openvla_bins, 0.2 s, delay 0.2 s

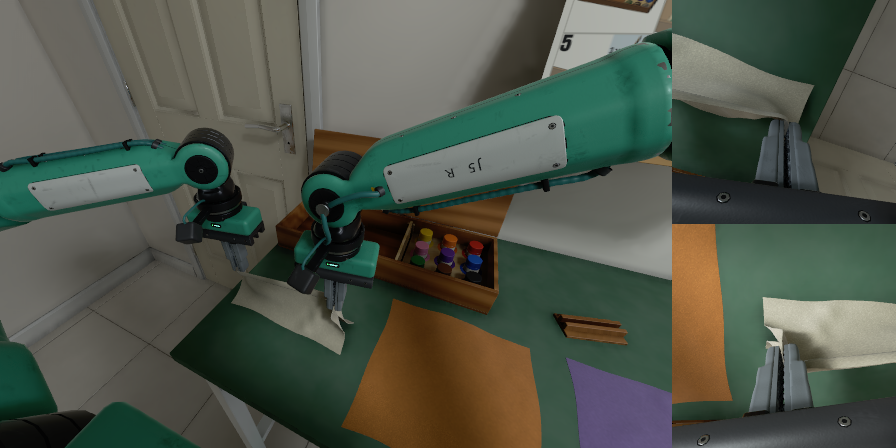R -1 125 440, -3 80 60, -97 -17 18, 3. L -181 75 509, 2 81 59, -96 -14 23, 2. Base. Head 22 36. Camera 463, 0 -81 -59

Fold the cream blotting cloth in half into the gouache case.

129 115 121 130 136 134 3 129 114 121 128 136 133 0 128 128 128 128 128
